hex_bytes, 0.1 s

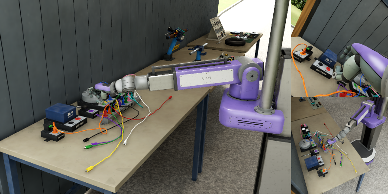R -267 627 1538, -49 86 16, -77 -51 39, 11, tips 17 27 104, 17 69 105, 6 36 86, -9 32 78, -18 32 70. Base. Camera 805, 0 37 93, 100 -1 0

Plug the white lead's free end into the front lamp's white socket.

8327A87AE7537E962BE13800800800800800800800800800800800800800800800800800800
